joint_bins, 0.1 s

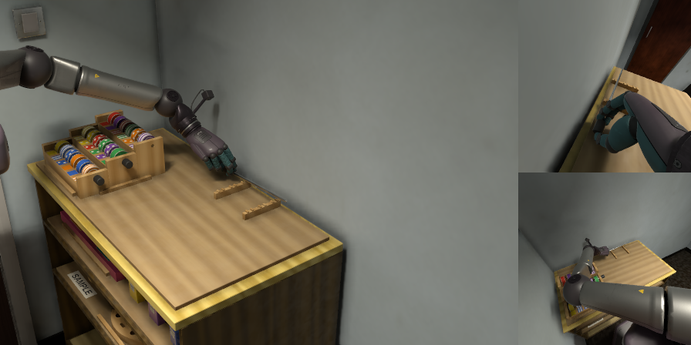R joints -44 104 -74 62 44 43 106, 702 -19 36, 38 -12 -92, 0 -99 13, 20, tips 14 25 125, 25 60 126, 7 59 126, -9 40 59, -21 39 53. Torso joints 720. Base. Camera -114 -1224 784, 54 70 -46, 79 -61 0

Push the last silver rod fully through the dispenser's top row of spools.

128 127 128 129 128 128 128 12 128 128 128 128 128 128 128 128 128 128 128 128 128 128 128 128 128 128 128
